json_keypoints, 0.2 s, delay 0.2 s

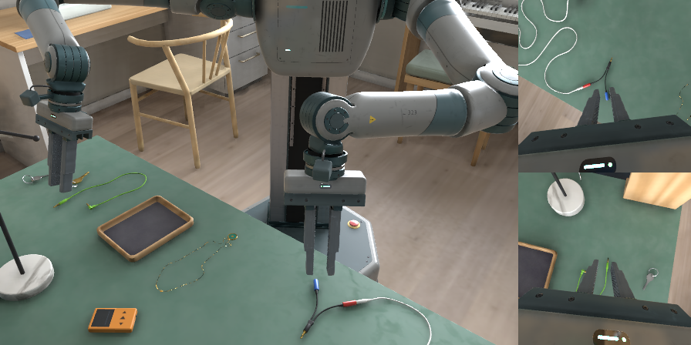R 493 -548 59, 28 -18 -94, -54 -84 0, 30. L 707 3 63, 32 1 -95, 3 -100 0, 24. Base. Camera 1282 -61 654, -82 -6 -57, -7 100 0
{"right": {"points": [459.5, -527.1, 172.4, 506.6, -527.1, 59.2, 479.4, -569.3, 59.0]}, "left": {"points": [669.5, 1.1, 177.3, 708.1, -19.5, 63.4, 706.7, 24.7, 63.5]}, "base": [0.0, 0.0, 0.000]}

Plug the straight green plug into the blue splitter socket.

{"right": {"points": [453.5, -535.6, 128.0, 500.6, -534.8, 14.8, 474.1, -577.4, 14.6]}, "left": {"points": [669.4, -0.5, 133.2, 708.1, -21.1, 19.3, 706.6, 23.1, 19.4]}}
